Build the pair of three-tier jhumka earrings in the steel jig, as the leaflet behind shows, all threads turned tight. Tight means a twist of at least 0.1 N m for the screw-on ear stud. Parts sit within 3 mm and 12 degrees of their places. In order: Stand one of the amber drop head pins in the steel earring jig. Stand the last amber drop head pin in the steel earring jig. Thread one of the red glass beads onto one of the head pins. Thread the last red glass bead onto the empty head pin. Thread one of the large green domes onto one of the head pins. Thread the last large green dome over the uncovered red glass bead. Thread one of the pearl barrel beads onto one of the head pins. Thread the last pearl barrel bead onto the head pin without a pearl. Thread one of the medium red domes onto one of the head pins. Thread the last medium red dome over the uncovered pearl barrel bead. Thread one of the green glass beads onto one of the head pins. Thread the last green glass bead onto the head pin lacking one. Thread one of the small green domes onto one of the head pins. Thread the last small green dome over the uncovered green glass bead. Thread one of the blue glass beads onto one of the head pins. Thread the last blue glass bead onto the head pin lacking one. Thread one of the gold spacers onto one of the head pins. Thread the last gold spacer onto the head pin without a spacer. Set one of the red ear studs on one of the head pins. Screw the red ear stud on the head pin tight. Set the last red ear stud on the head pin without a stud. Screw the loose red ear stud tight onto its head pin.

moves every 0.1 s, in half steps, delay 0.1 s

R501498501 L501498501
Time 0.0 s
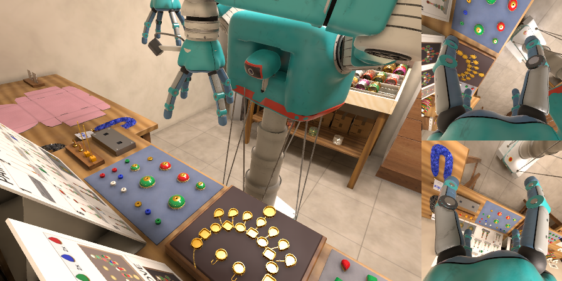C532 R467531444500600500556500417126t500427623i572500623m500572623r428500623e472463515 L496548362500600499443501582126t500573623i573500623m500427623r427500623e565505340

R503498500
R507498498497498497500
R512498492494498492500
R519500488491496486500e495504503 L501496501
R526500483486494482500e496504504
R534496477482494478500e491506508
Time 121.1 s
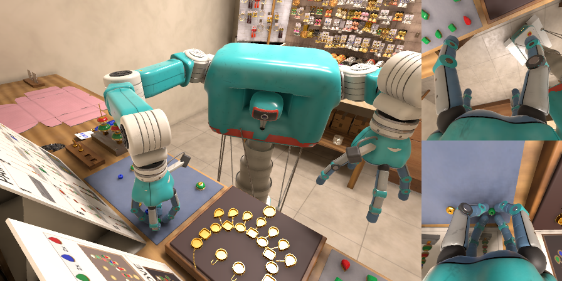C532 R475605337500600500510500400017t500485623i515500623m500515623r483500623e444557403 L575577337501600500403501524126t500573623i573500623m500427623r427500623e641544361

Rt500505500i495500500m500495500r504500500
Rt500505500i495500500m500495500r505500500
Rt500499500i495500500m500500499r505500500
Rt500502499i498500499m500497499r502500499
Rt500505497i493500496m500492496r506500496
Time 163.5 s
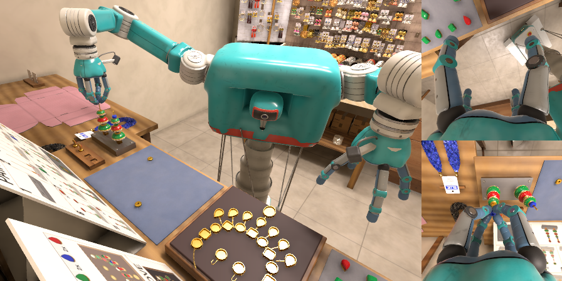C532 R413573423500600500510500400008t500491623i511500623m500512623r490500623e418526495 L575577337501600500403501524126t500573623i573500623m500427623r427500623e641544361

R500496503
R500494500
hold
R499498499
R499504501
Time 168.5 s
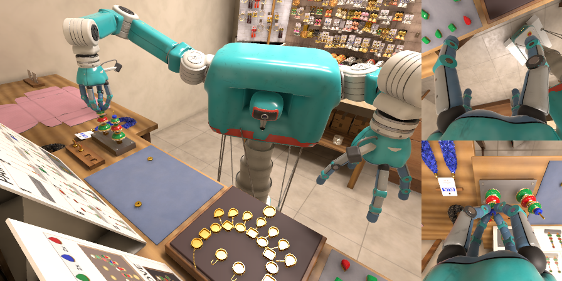C532 R414579423500600500510500400019t500484626i518500626m500517625r482500627e418526495 L575577337501600500403501524126t500573623i573500623m500427623r427500623e641544361

Rt500457498i567500482m500548497r437500484
Rt500471495m500536494r456500480
Rt500482494i517500489
Rt500489497i509500494r488500491
Rt500493498i504500497
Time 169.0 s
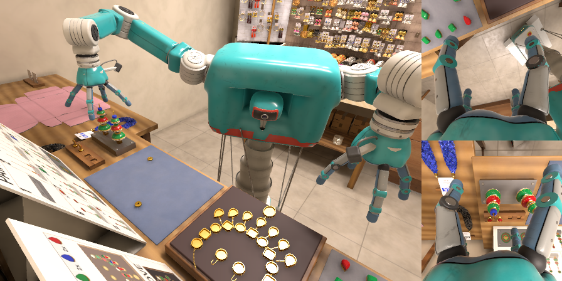C532 R414579423500600500510500400126t500431624i593500611m500570624r408500611e418526495 L575577337501600500403501524126t500573623i573500623m500427623r427500623e641544361

Rt500499499i502500498m500501499
R500478500t500512500m500492500
R500450500m500489500
R516440491t500512500m500489500
R544452475t500508499m500490499
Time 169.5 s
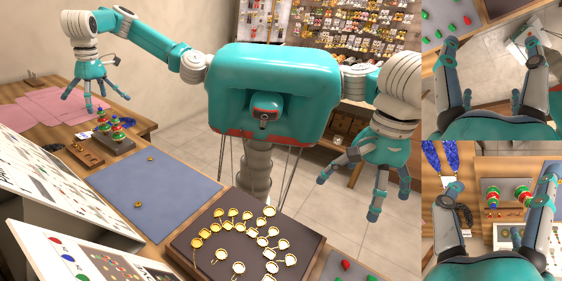C532 R414573422500600500509500400112t500438624i593500611m500563624r404500609e418526495 L575577337501600500403501524126t500573623i573500623m500427623r427500623e641544361

R574472453t500506499m500490499
R597492439t500505500m500490500
R607502432t500505500m500488500
R609504431t500506500m500488498e480538372
R608508433t500507500m500488496
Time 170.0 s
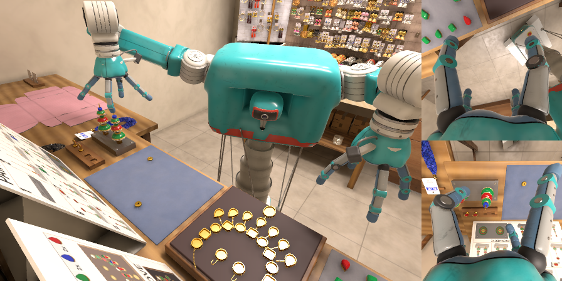C532 R437569407500600500510500400088t500447623i593500612m500548623r404500608e411534475 L575577337501600500403501524126t500573623i573500623m500427623r427500623e641544361

R605516433t500508500m500488491
R581544449t500508499m500487489
R547582472t500507497m500489492
R518608492t500509494m500489496
R504616501t500511492m500489499
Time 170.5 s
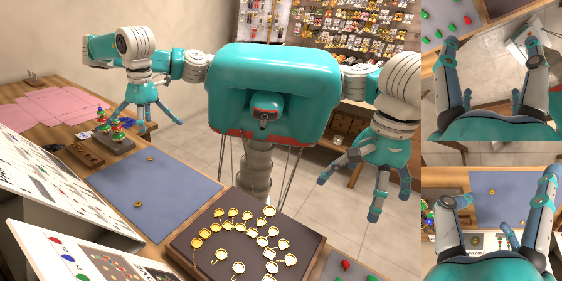C532 R458583394499600500510500400057t500459621i593500612m500529612r404500608e412543448 L575577337501600500403501524126t500573623i573500623m500427623r427500623e641544361

R501598501t500512491m500494500
R500568503t500510494m500494500
R499536501t500507496
R499516501t500506499
R501504501t500505499
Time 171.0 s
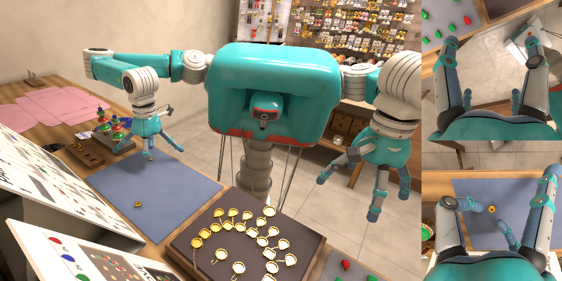C532 R458603394500600500510500400033t500474611i593500612m500520612r404500608e410552449 L575577337501600500403501524126t500573623i573500623m500427623r427500623e641544361

R501500501t500505500
Rt500503499i503500497m500497498
Rt500503498i501500499m500494496r504500503
Rt500500499i503500497m500499499r499500500
Rt500501501m500502501
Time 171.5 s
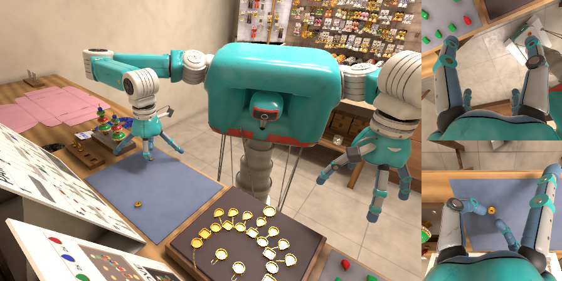C532 R458603394500600500510500400023t500480610i592500612m500516609r405500610e410553449 L575577337501600500403501524126t500573623i573500623m500427623r427500623e641544361

Rt500499501m500502502
R499506501t500504501m500497501
R497522500t500505501i504500496
R497528500t500505500m500495500
R499526501t500505500m500495500
R501516501t500505500m500495500
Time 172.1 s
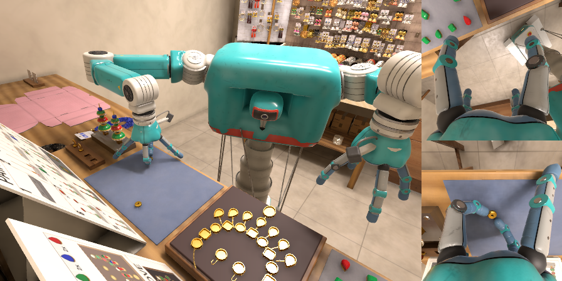C532 R457608394500600500510500400016t500485611i592500612m500514611r403500608e410555449 L575577337501600500403501524126t500573623i573500623m500427623r427500623e641544361

R501508501m500496501
R501508501501500499500t500499500m500498499r501500501
Rt500501498i502500498m500495496r505500504
Rt500504497i499500501m500492494
R500506503t500504498i496500503m500493496r505500504
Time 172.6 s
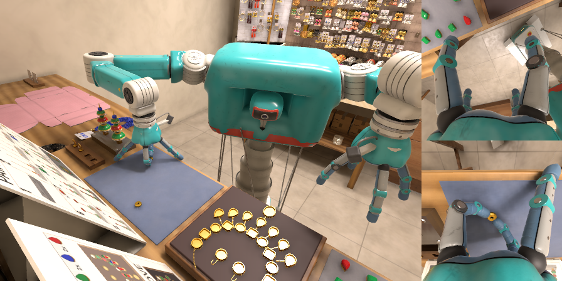C532 R457609393500600500510500400011t500487609i592500613m500511609r405500610e410556449 L575577337501600500403501524126t500573623i573500623m500427623r427500623e641544361

Ri495500503r505500504
Ri495500504
hold
R500502503i494500504r505500504
R500498503
R500486503
R500470503
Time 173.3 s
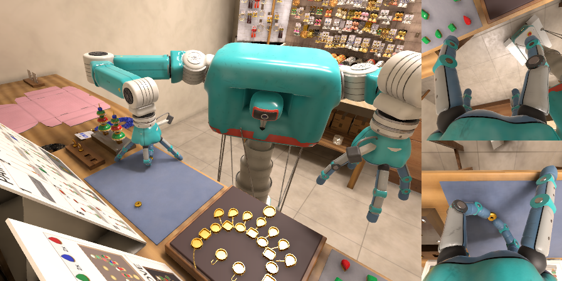C532 R457609394501600500510500400010t500487609i589500615m500511609r406500610e410556449 L575577337501600500403501524126t500573623i573500623m500427623r427500623e641544361

R501442501t500505498i494500503m500493496r505500504
R499412501i494500503r506500504e504458498 Le499500501
R499390501t500505497i494500503
R500380503t500506496i494500503m500493496r506500504
R493386507r506500503
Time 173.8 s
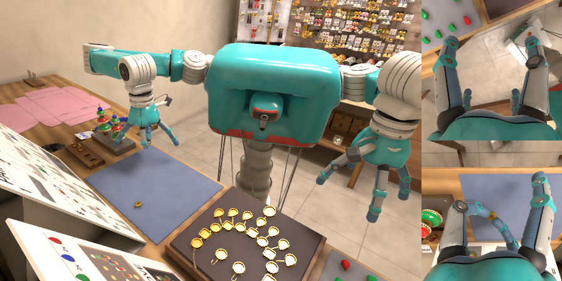C532 R457591394500600500510500400009t500487610i580500619m500510609r414500616e411547449 L575577337501600500403501524126t500573623i573500623m500427623r427500623e641544361

R477402517r506500503
R448434531i498500501m500492496r506500503
R419466549r505500503
R404492559
R404502559
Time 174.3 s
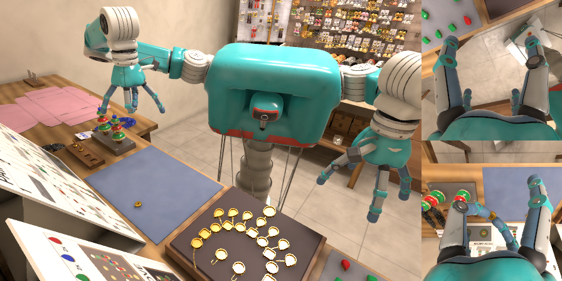C532 R446570400501600500510500400009t500487611i576500622m500510610r422500621e410539459 L575577337501600500403501524126t500573623i573500623m500427623r427500623e641544361

R429508544
R459518525
R482520511
R495512503500500503500
R501504501
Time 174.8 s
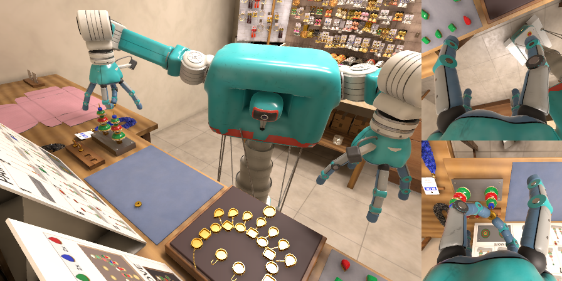C532 R430574410501600500510500400009t500487611i576500622m500510610r424500622e411534479 L575577337501600500403501524126t500573623i573500623m500427623r427500623e641544361

R501502501
hold
hold
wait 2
R500500500
R500502500
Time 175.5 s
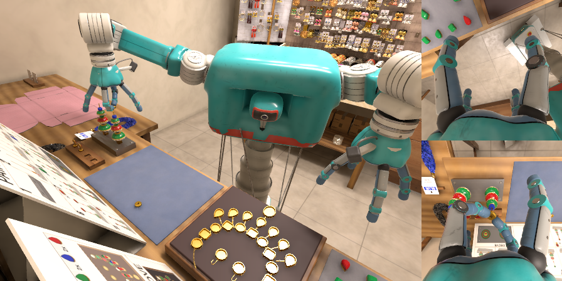C532 R430575410500600500510500400009t500487611i576500622m500510610r424500622e411534479 L575577337501600500403501524126t500573623i573500623m500427623r427500623e641544361

R500506500
R501508501
R501508501499500499500
R501506501
R500506503
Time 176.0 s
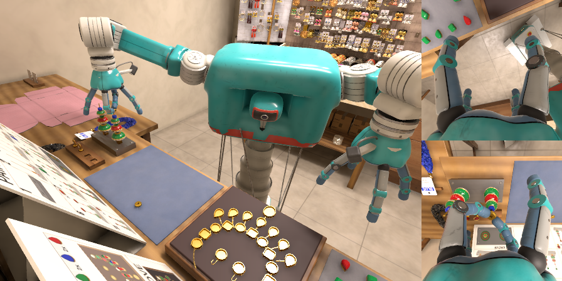C532 R430577409500600500510500400009t500487611i576500622m500510610r424500622e411534479 L575577337501600500403501524126t500573623i573500623m500427623r427500623e641544361

R500504503
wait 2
Rm500493496
Rt500503498m500497498
R500496500t500499500m500499500
R500492500t500498500m500502500
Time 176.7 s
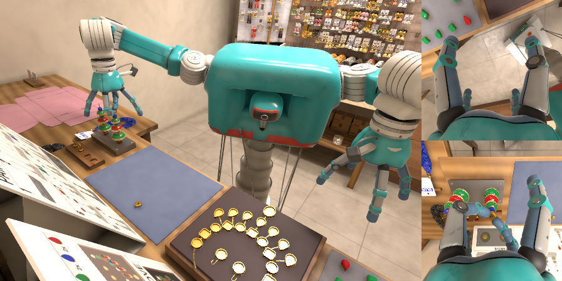C532 R430578409500600500510500400009t500487611i576500622m500510610r424500622e411534479 L575577337501600500403501524126t500573623i573500623m500427623r427500623e641544361

R501486501t500497500m500503500
R500470503t500496500m500505500
R503456497t500496500i508500496m500507500r492500496
R514456475500506500500t500497500i513500493m500506500r488500493
R527466449500512500500i514500492r486500491e490520418
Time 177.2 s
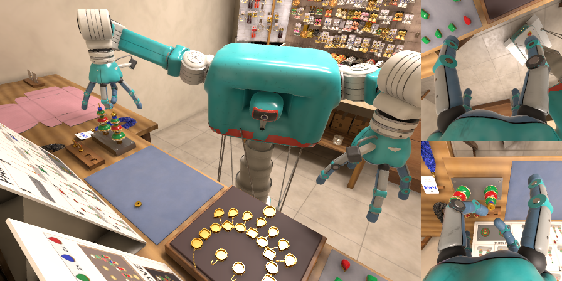C532 R431571408500600500509500400020t500482611i579500620m500515610r421500621e411534478 L575577337501600500403501524126t500573623i573500623m500427623r427500623e641544361

R541486418500518500500i512500492m500503501r487500491e495526388
R551504398500522500500i509500493r490500493e506528374
R555524393500526500500i506500495r494500495e519522377
R554538395500526500500i504500496r497500497e526518392
R551552401500526500500r498500498
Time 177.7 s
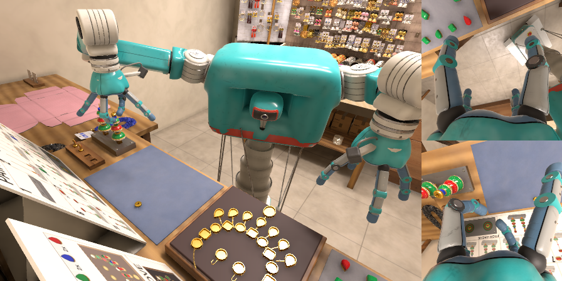C532 R443572384500600500489500401024t500481611i594500610m500519611r406500611e412540449 L575577337501600500403501524126t500573623i573500623m500427623r427500623e641544361

R549562407499524499500r498500498
R547568408499524499500i501500499
R545570411499524501500
R543570415499524501500r498500498
R537568426499520499500
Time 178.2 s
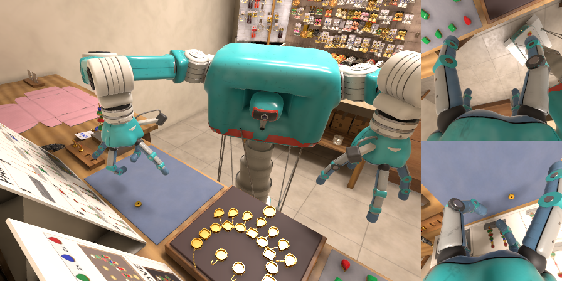C532 R456590358500600501467501406024t500481611i596500608m500519611r407500612e423549424 L575577337501600500403501524126t500573623i573500623m500427623r427500623e641544361

R524558452499514499500r498500498
R510542480r498500498
R503522497
R500510503r498500498
hold
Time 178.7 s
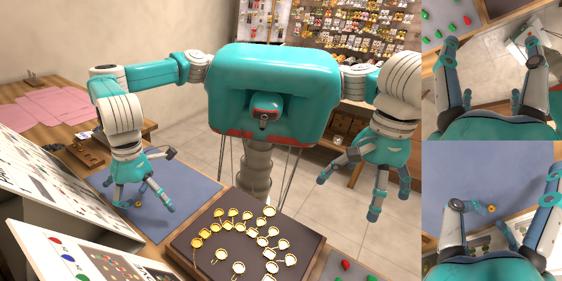C532 R460603349500600501459501409024t500481611i596500608m500519611r409500613e430556414 L575577337501600500403501524126t500573623i573500623m500427623r427500623e641544361

hold
hold
R501498501r496500497
R501500501t500504500m500496500r494500495
R501512501t500505500m500495500r494500495
R500524503m500495500
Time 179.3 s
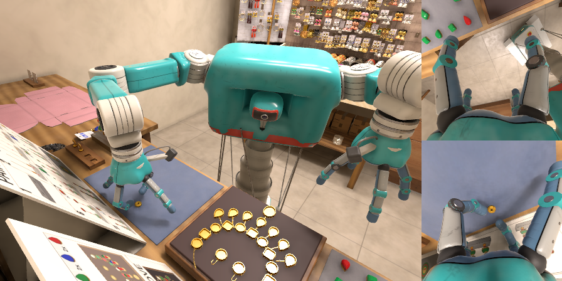C532 R460603349500600500459500409023t500482611i596500608m500519611r408500612e430557415 L575577337501600500403501524126t500573623i573500623m500427623r427500623e641544361

R500528503t500504500m500495500
R500524503t500504501m500495500
R501512501m500495500
R501508501500502500500t500500499m500498499
Rt500502497i499500501m500494496r502500501
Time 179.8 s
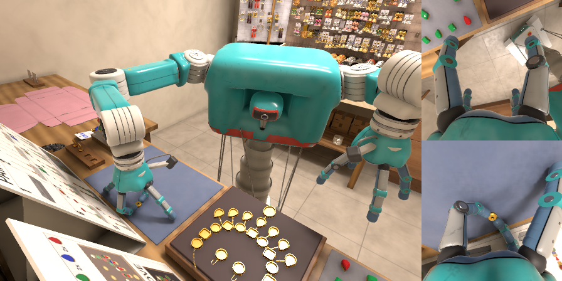C532 R460609349500600500459500409012t500488611i596500608m500513611r404500609e429560415 L575577337501600500403501524126t500573623i573500623m500427623r427500623e641544361

R500508503500500500500t500504496i497500503m500491494r505500504
R500506503t500505497i495500504r505500504
Ri495500504r505500504
Ri495500504
Ri495500504r505500504
hold
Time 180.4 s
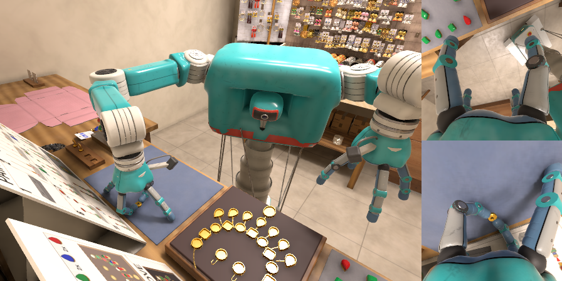C532 R460609349500600499458499409010t500488609i593500611m500512609r405500609e429560415 L575577337501600500403501524126t500573623i573500623m500427623r427500623e641544361

R500500503e500494500
R500494503
R499478504t500504498i495500504m500493496r505500504
R494460510500498500500i495500504r505500504
R481436534500492500500t500505497i494500504m500493496r505500504
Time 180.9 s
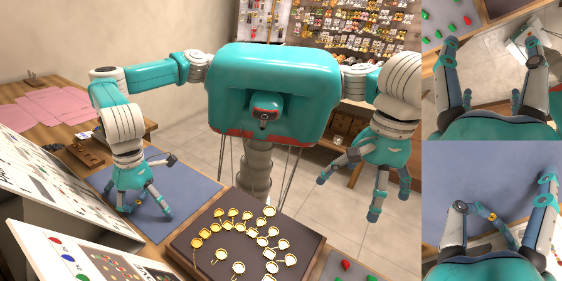C532 R460606349500600500459500409010t500488610i589500614m500511610r409500612e429558415 L575577337501600500403501524126t500573623i573500623m500427623r427500623e641544361

R467420559500486500500i494500504r506500504
R455412575500482500500
R450414584500482500500i494500503m500492496r506500504
R447416587500480500500r506500503
R447418587501480501500
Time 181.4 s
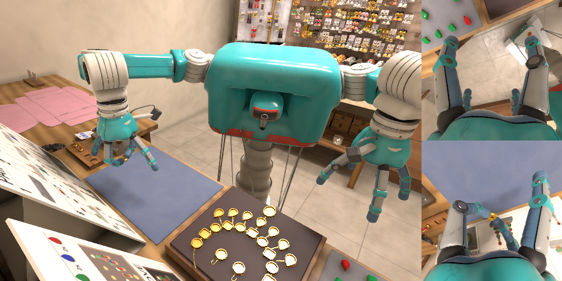C532 R449585367500600499472499404010t500488610i581500619m500511610r416500617e419549429 L575577337501600500403501524126t500573623i573500623m500427623r427500623e641544361

R446426591501480501500t500506496i496500502r506500503
R440440597500480500500i496500502r505500503
R437462604501480499500
R434478607503480500500
R433490609501480501500
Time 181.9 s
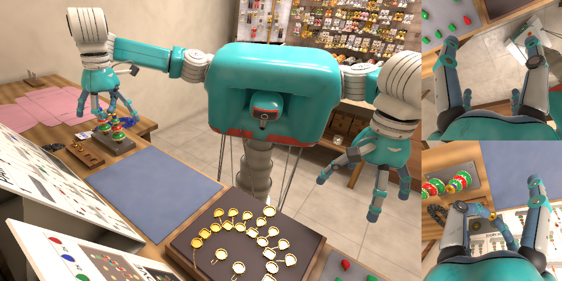C532 R433570393501600499491499400010t500488610i576500622m500511611r423500622e410540455 L575577337501600500403501524126t500573623i573500623m500427623r427500623e641544361

R433496609501480501500
R435500606500482500500
R442504595500484500500e539458613
R459514568501488501500
R479520535500492500500
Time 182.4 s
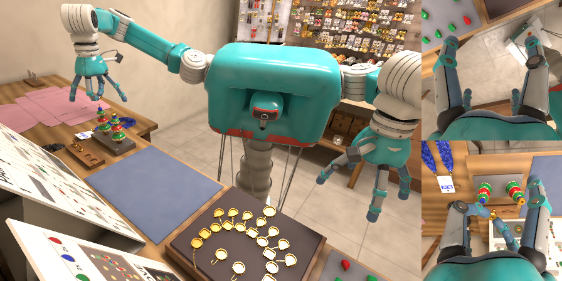C532 R416571420500600500507500400010t500488610i575500622m500511611r424500622e415528490 L575577337501600500403501524126t500573623i573500623m500427623r427500623e641544361

R492518512
R497508506
R500502503
R500500500
R500500500
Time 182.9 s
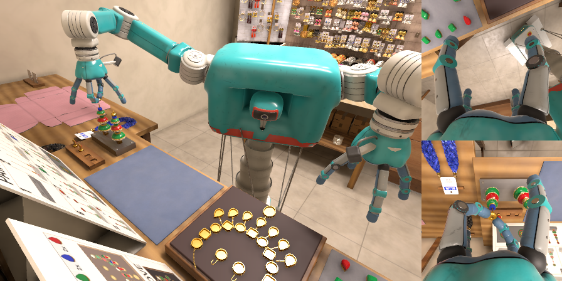C532 R414575423501600500510500400010t500488610i575500622m500511611r424500622e418527495 L575577337501600500403501524126t500573623i573500623m500427623r427500623e641544361

hold
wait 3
R503500500
R504502498501500501500
R501504499
R500506500
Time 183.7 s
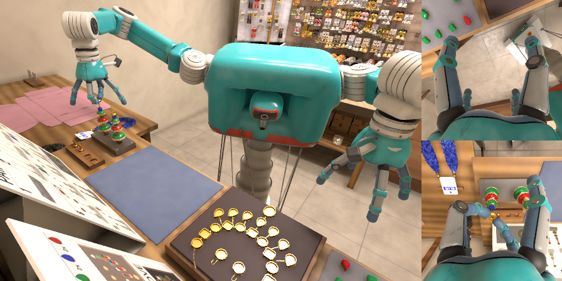C532 R415575422500600500510500400010t500488610i575500622m500511611r424500622e418527495 L575577337501600500403501524126t500573623i573500623m500427623r427500623e641544361

R500508503
R500508503
R501506501
R500504500
hold
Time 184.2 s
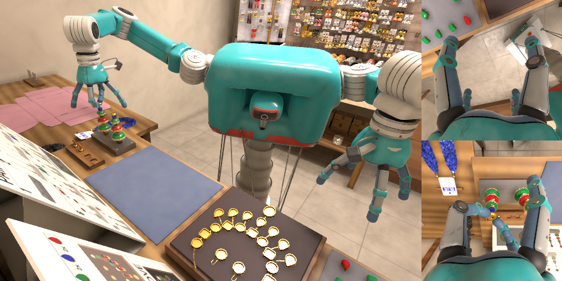C532 R415578422500600500510500400010t500488610i575500622m500511611r424500622e418527495 L575577337501600500403501524126t500573623i573500623m500427623r427500623e641544361

hold
R501498501
hold
Rt500503499m500495498
Rt500492508i499500500m500508508r501500500
Rt500467516i498500501m500534516r502500501
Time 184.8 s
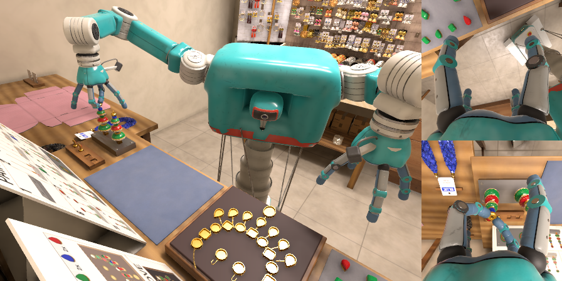C532 R415578422500600500510500400010t500488611i575500622m500511611r424500622e418527494 L575577337501600500403501524126t500573623i573500623m500427623r427500623e641544361

Rt500452515i498500501m500550514r503500501
Rt500454506m500549506
Rt500468498m500532498
Rt500483496m500519496
Rm500510497
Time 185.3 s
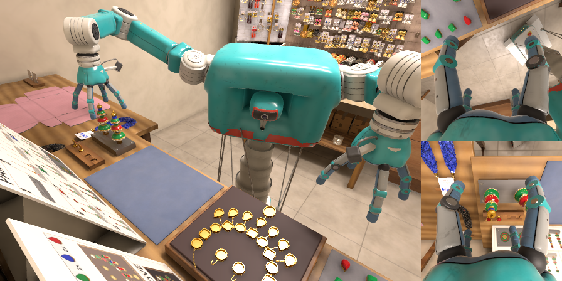C532 R415578422500600500510500400119t500433625i573500623m500565626r427500623e418527494 L575577337501600500403501524126t500573623i573500623m500427623r427500623e641544361

Rt500496498
R500484503t500508499i491500500m500493499r509500500
R500458503t500512500i488500500m500489500r512500500
R495446490497518500500t500512500i489500500m500489500r511500500
R487454470497548500500t500509499i490500499m500490499r511500499
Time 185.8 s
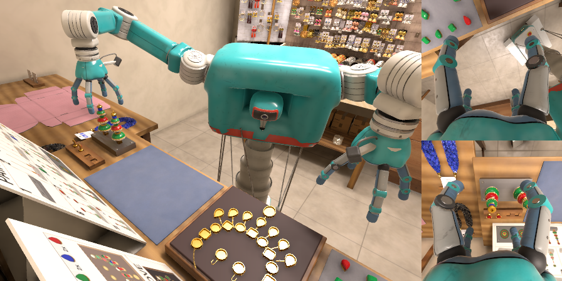C532 R414573422500600500508500400112t500437623i563500624m500563624r437500624e418527494 L575577337501600500403501524126t500573623i573500623m500427623r427500623e641544361

R479474454500572500500t500506500i489500500m500490500r511500500
R474496445501588499500t500505500i489500500m500490500r511500500
R474510445501596499500t500505500i488500500m500489500r512500500
R476518449500598500500t500506500i488500500m500489500r512500500
R479528454497598500500t500507500i488500500m500489500r512500500
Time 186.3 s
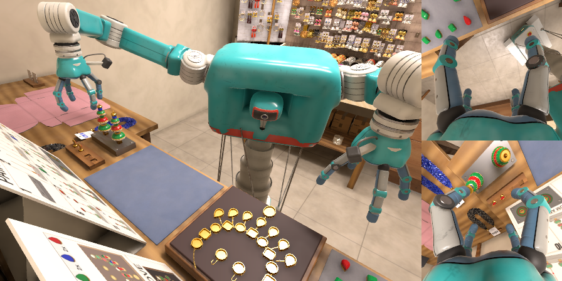C532 R408570409500600500438501422088t500447623i548500623m500548624r452500623e412533481 L575577337501600500403501524126t500573623i573500623m500427623r427500623e641544361

R484540461499598499500t500508500i488500500m500488500r512500500
R487560470500586500500t500509500i488500500m500488500r512500500
R490582481500568500500t500508500i488500500m500487500r512500500e497510489
R495582490500542500500t500512500i488500500m500487500r512500500e497510497
R497560497499518501500t500512500i489500500m500489500r505500500
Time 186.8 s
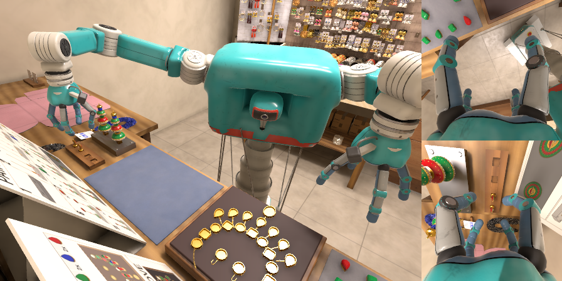C532 R405587400500600500401500486059t500459623i531500623m500532624r469500623e409538472 L575577337501600500403501524126t500573623i573500623m500427623r427500623e641544361

R500536500t500512500i494500500m500494500r506500500
R501516501t500512500i496500500m500496500r504500500
R501506501t500502499i495500498m500494498r507500498
Rt500505498i489500496m500489496r512500496
Rt500501500i499500500m500498500r501500500
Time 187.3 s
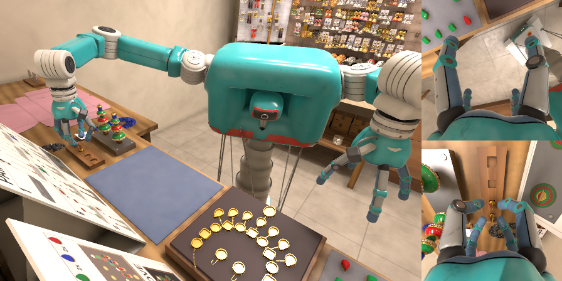C532 R404595399500600500400500490034t500473623i521500623m500521623r478500623e409540472 L575577337501600500403501524126t500573623i573500623m500427623r427500623e641544361

Rt500506499i496500499m500496498r504500499
Rt500508498i493500497m500493497r506500497
Rt500499501i503500501m500503501r498500501
Rt500499501i506500502m500506502r494500502
R500502503t500501502i504500503m500505503r496500503
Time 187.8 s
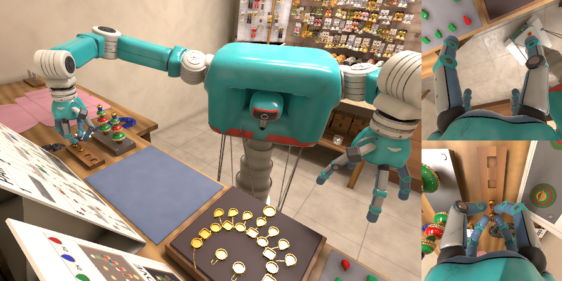C532 R404595399500600500401500490024t500479622i516500621m500516621r484500621e409540472 L575577337501600500403501524126t500573623i573500623m500427623r427500623e641544361

R500510503499502499500t500501500i499500500m500499500r501500500
R500518503t500504498i491500497m500491497r508500497
R501522501500500500500t500501499i498500499m500498499r502500499
R501520501t500505499i495500498m500495498r505500498
R500512500t500498501i502500501m500502501r498500501
